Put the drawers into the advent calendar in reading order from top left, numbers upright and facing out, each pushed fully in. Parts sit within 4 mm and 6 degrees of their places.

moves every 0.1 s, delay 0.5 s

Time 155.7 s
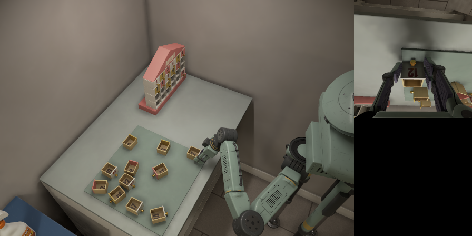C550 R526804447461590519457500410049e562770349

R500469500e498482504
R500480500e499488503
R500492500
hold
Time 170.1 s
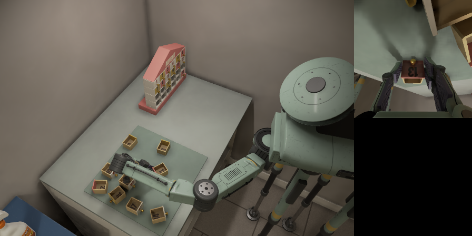C550 R467803422547584528448500586049e522755372

R502460508500495500500e504479502
R504459516500490500500e507477500
R506472523500486500500e510483495
R508488527501483500500e511491490
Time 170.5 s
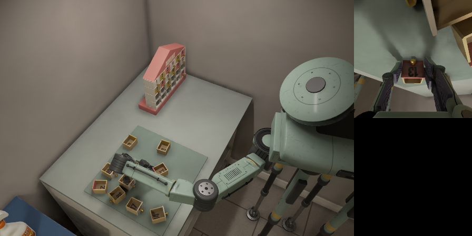C550 R467803422547584528448500586049e522755372

R508497530501481500500e512494488
R508498530501480500500e512493489
R508498530501480500500e511497489
R508498529501481500500e509506488
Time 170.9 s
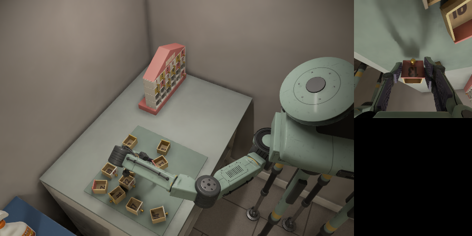C550 R468789426544584531442500582049e524748372

R508498530501481500500
R508499529501481500500
R508498530500481500500e507501493
R507498529500480500500e505501495
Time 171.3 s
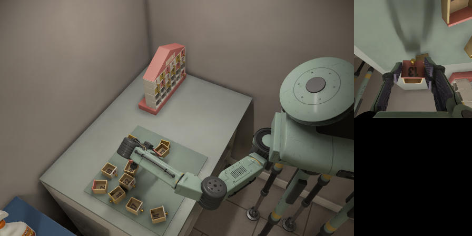C550 R471785438535584542423500564049e528744368

R507498529501481500500e506494497
R508498529501481500500
R508498529500481500500e503491501
R507498529500481500500e500494502
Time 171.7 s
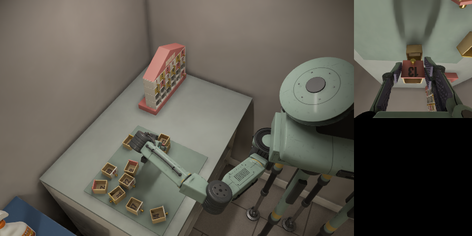C550 R475785452520584551407500537049e533744364

R507498529501481500500e498496504
R508498528501481500500e495498506
R508498529500481500500e491499509
R508498529500482500500e488498513
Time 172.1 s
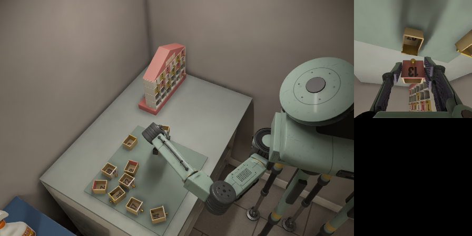C550 R479784464505584554400500509049e535741363

R508499529500481500500e487498515
R508498529501481500500e485498518
R508498529501481500500e482499522
R508498529500481500500e479500527
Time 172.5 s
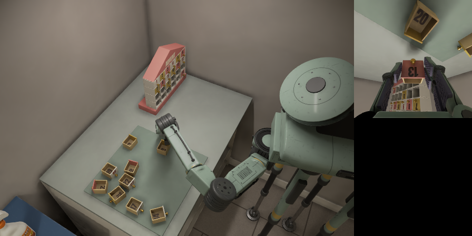C550 R482783477490584554402500481049e532739366

R508498529500480500500e477502532
R508498529500480500500e476504536
R508498529500480500500e478500539
R507498528500481500500e480499543
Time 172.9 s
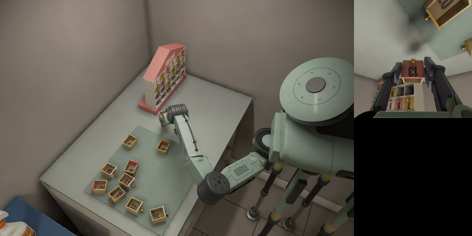C550 R485782489476584549410500456049e526738374

R506498530500482500500e482498547
R504498533500482500500e482502552
R497499533500486501500e484508548
R491499528500492501500e490506537
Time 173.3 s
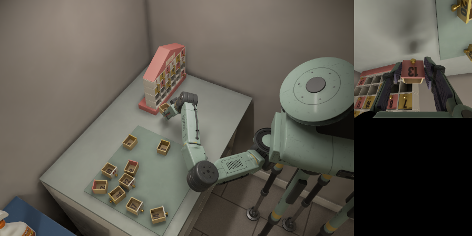C550 R488781500464584541424500435049e518739385

R492500517e496501521
R497500506501499500500
hold
hold
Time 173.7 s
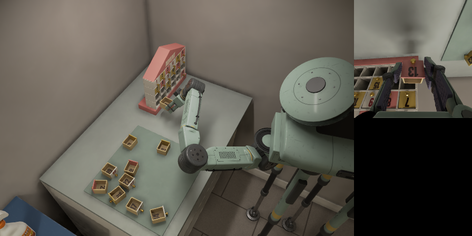C550 R491781513455584530445500417049e511739405

R494500503
R488500506
R483500509
R481500510500500500500
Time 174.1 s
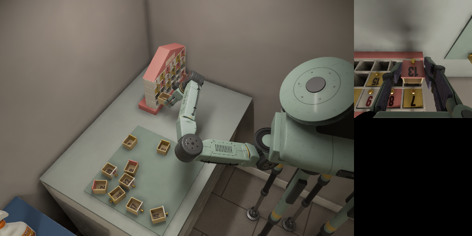C550 R488781521452584527451500413049e508741415

R480501511
R482502510
R489501506e500499506
hold
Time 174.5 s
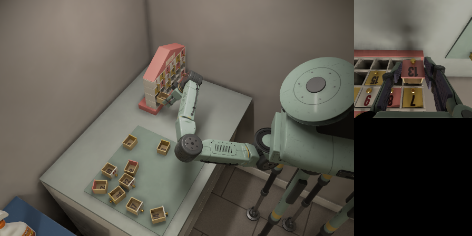C550 R485781522452584527451500413049e507742417

hold
hold
R500500500500500500510
R500500500500500500509
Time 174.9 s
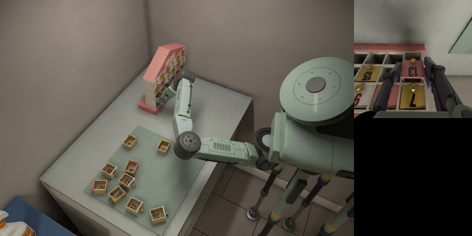C550 R477781527453584526451500413049e507743421

hold
hold
R502500499
R513500493
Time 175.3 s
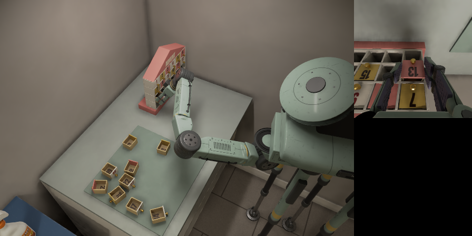C550 R477781527452584527451500413049e507742421

R524500488
R522499497
R512499510
R497500516e500497517
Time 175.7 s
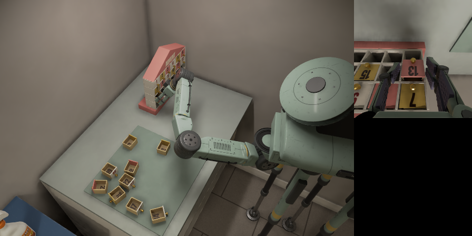C550 R477781527452584527451500413058e507742421

R485500514e500498514
R482500511
R484500509
R491500505
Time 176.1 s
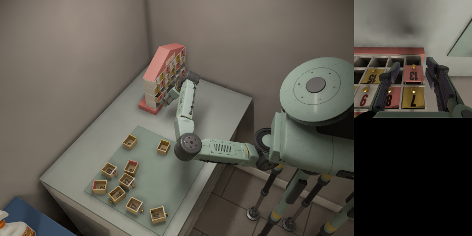C550 R484781524452584527451500413058e507742418

R497500502
hold
R499500500
R501500499500500500506
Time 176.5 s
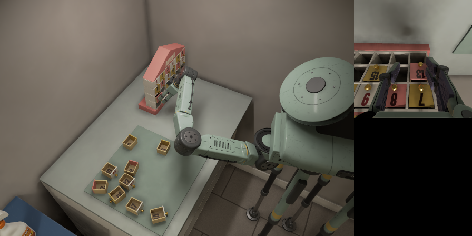C550 R480781530452584526451500413058e507742424

R510500491
R520500481500499501500
R521500466500497501500e504494469
R515502453500495500500e507494459
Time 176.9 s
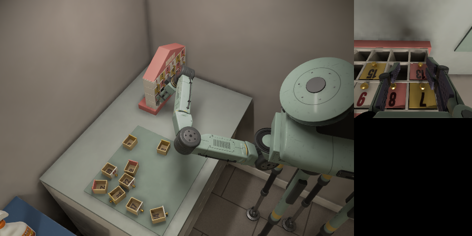C550 R478781531453584526451500413058e507742426

R506503445500493500500e509498452
R498504443500492500500e510504452
R494504443500491500500e513504452
R493504442500491500500e517503451
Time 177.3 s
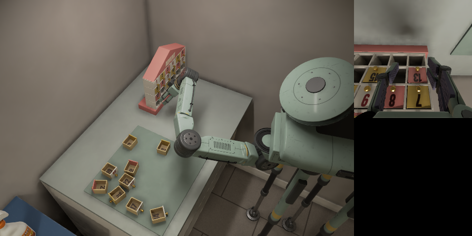C550 R484781524451583526453500412064e507741419

R493503443500491501500
R493503442499491501500
R493503442499491500500e524508455
R494503444500492500500e528507457
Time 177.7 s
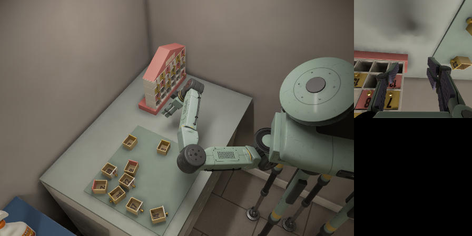C550 R484782500448583521463500407064e512742398

R495503444500492501500e530509459
R496504442500491501500e533510460
R498504445500491500500e534509464
R499504443499491500500e537511465
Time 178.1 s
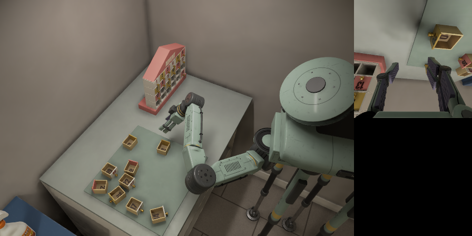C550 R482784476445582514475500403064e521745378

R499503443499491501500e539511468
R500503444500491501500e541511471
R502503445500492501500
R503503443499492501500
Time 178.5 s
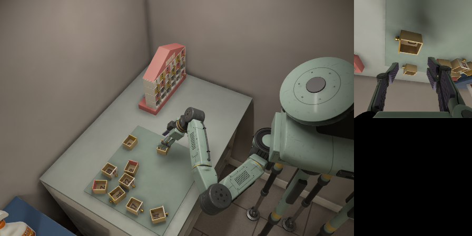C550 R480785455443581509485501401064e531748364

R504503444499491501500e543514480
R505503444499491500500e544511483
R506503445500491500500e544511486
R507503445500491501500e544512489
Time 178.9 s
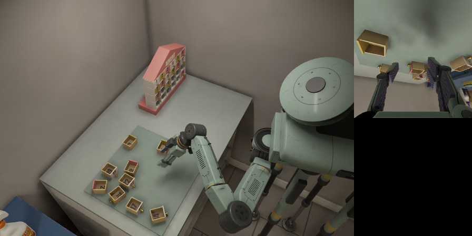C550 R480786428441581501499501400064e553755347

R509504443499491501500e545513491
R509503446499492501500e542513494
R508503454500493500500
R507502464500494500500
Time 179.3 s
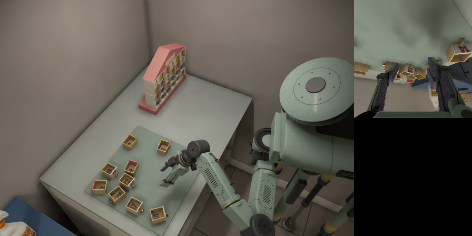C550 R482787404440580493512500401064e571761339

R505501480
R502500493
hold
hold
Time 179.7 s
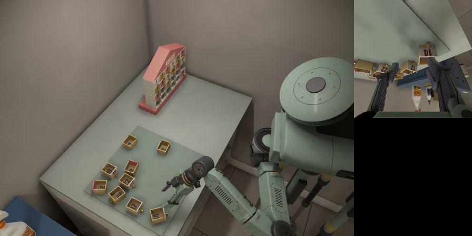C550 R485789382441579486523500403064e589767336

R498515499
R496529499
R495534499e501516501
R496529499e502513501
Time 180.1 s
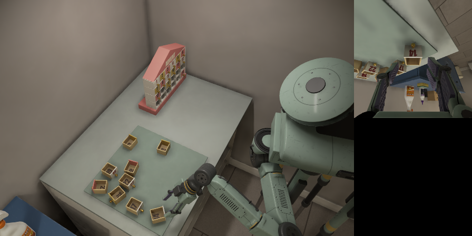C550 R486789376441579485526500403064e593769336

R498519499e501509501
hold
hold
hold
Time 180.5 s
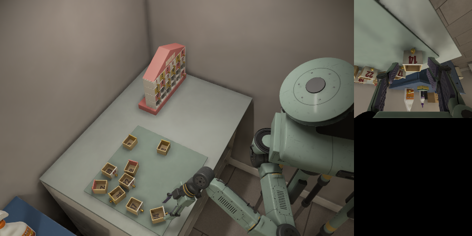C550 R485798376441579484526500403064e593774336

hold
hold
R500500500500500500476
hold
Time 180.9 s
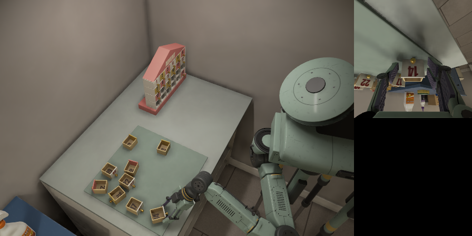C550 R484803376441579484526500403064e593776336

hold
hold
hold
hold
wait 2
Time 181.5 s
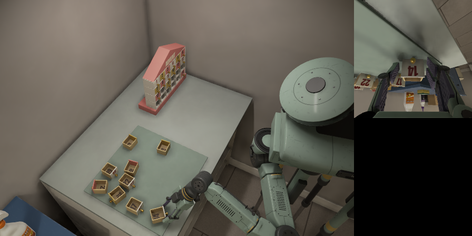C550 R484803376441579484526500403057e593776336

hold
hold
R500492500
R500478500
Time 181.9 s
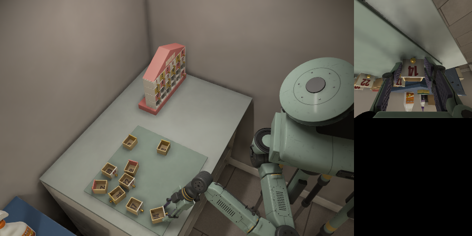C550 R484803376441579484526500403049e593776336

R499466508500501500500
R497460520500503500500
R494466534499504500500e473471501
R492481546500506500500e466476504
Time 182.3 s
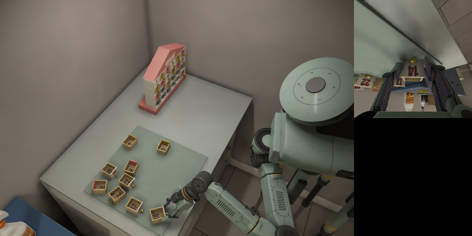C550 R484803376441579484526500403049e593776336

R491493555500508500500e461482506
R492498557500509500500e459488508
R494498557500509500500e458487511
R495498556501508501500e458487515
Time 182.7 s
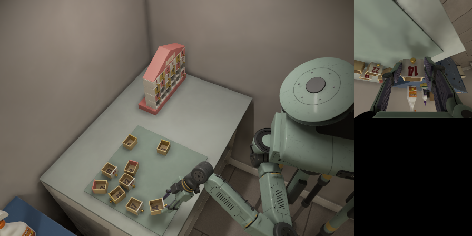C550 R484789381441579486523500403049e589769336

R496498558501508501500e458485517
R498498557500509500500
R500497558500509500500
R501498558500509500500e458487526
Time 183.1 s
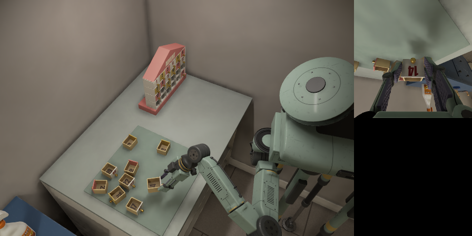C550 R480785407439579493511499401049e568759340

R503498557501509500500e461486530
R505497558501509500500e461488533
R506497558501509500500e463488535
R507498558500509500500e464489538
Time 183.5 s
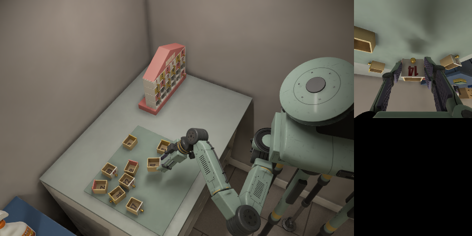C550 R479784428439579499500499400049e554754346

R509498557500508500500e467488540
R511498556500508500500e471488540
R512497555501509501500e474492541
R513497556501509500500e476492543
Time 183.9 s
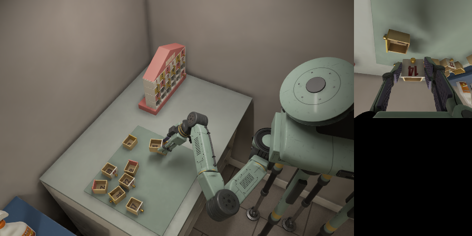C550 R481783453439579507488500401049e537748359

R514498555501509500500e480491545
R515498555500509500500
R516498555500509500500
R515497555501508500500
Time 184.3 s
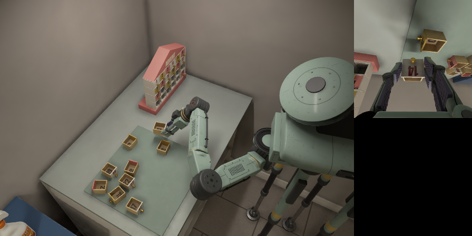C550 R485782477441579514476499403049e523742376

R514497555501508501500e484511550
R511498555501508501500
R504499551501507500500
R496498539500504500500
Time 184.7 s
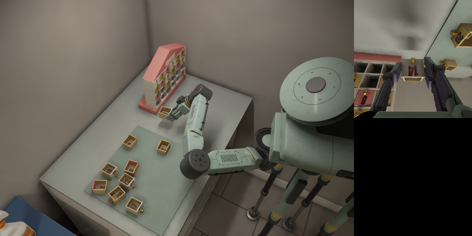C550 R491781501443579521464499407049e513739396

R493499526
R495500511501501501500
hold
hold
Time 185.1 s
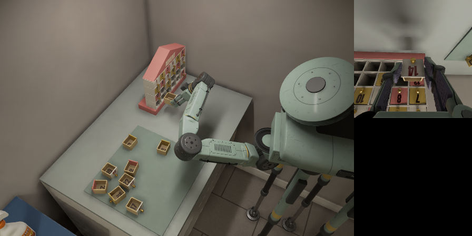C550 R497781526446579528453499412049e507742422

hold
R494500503500500499500
R488500507
R483500509e500500506
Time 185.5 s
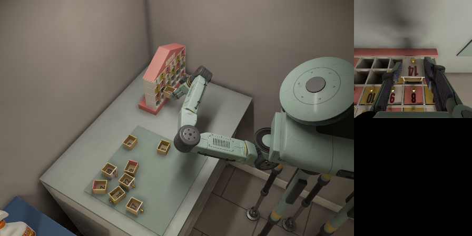C550 R495780533446579530451499413049e507743428

R481501510e501498507
R481500510e500501508
R483501510
R489501506
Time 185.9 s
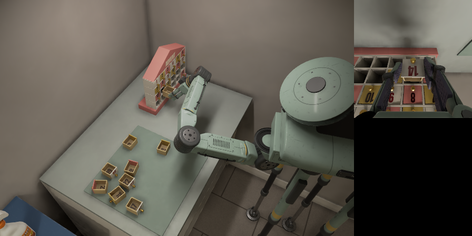C550 R493780534447579530451500413049e506743428

hold
R500499500
hold
hold
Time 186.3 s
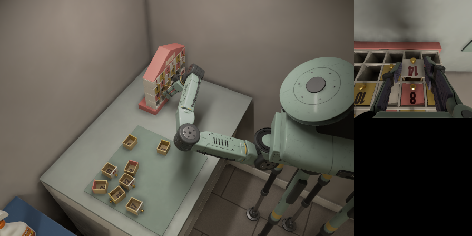C550 R486781538447579530451500413049e506743431

hold
R500500500500500500510
R500500500500500500509
hold
hold
